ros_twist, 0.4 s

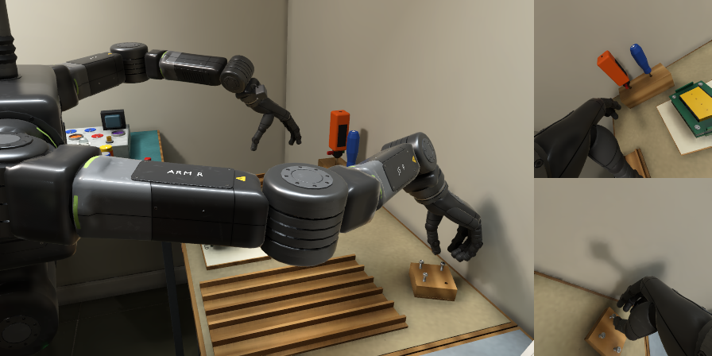R 708 -278 78, 0 0 -100, 90 -43 0, 16, tips 15 31 124, 21 62 126, 4 63 125, -12 63 122, -28 65 110. L 598 218 142, -1 -1 -100, -100 0 1, 96, tips 15 21 119, 21 -113 120, 3 -99 125, -13 -114 118, -28 -111 97. Base. Camera 113 -714 529, 40 81 -42, 90 -44 0

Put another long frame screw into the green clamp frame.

right_twist: {linear: {x: 0.001, y: 0.000, z: -0.061}, angular: {x: 0.00, y: 0.00, z: 0.00}}
right_gripper: {position: 0.016}
right_thumb: {thumb_x: 0.000, thumb_y: 0.000, thumb_z: 0.000}
right_index: {index_x: 0.000, index_y: 0.000, index_z: 0.000}
right_middle: {middle_x: 0.000, middle_y: 0.000, middle_z: 0.000}
right_ring: {ring_x: 0.000, ring_y: 0.000, ring_z: 0.000}
right_little: {little_x: 0.000, little_y: 0.000, little_z: 0.000}
left_twist: {linear: {x: 0.000, y: 0.000, z: 0.000}, angular: {x: 0.00, y: 0.00, z: 0.00}}
left_gripper: {position: 0.096}
left_thumb: {thumb_x: 0.000, thumb_y: 0.000, thumb_z: 0.000}
left_index: {index_x: 0.000, index_y: 0.000, index_z: 0.000}
left_middle: {middle_x: 0.000, middle_y: 0.000, middle_z: 0.000}
left_ring: {ring_x: 0.000, ring_y: 0.000, ring_z: 0.000}
left_little: {little_x: 0.000, little_y: 0.000, little_z: 0.000}
cmd_vel: {linear: {x: 0.000, y: 0.000}, angular: {z: 0.000}}
